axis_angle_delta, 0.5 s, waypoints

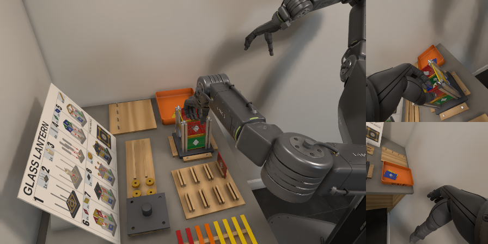R 400 -308 251, 0 0 -100, 95 -32 0, 81, tips 13 -10 103, 18 89 104, 3 90 105, -11 90 102, -24 88 86. L 558 24 151, 0 0 -100, -57 82 0, 15, tips 13 -25 104, 18 -53 105, 3 -53 105, -10 -54 102, -23 -55 92. Base. Camera 450 692 695, 19 -75 -64, -97 -23 -1

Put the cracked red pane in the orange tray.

right position: 0.0 0.0 0.0
left position: 0.0 0.0 -0.9; gripper: 1.0; thumb: 0.0 -0.5 0.0; index: 0.0 0.5 0.0; middle: 0.0 0.5 0.0; ring: 0.0 0.5 0.0; little: 0.0 0.6 0.0
base: 0.0 0.0 0.0
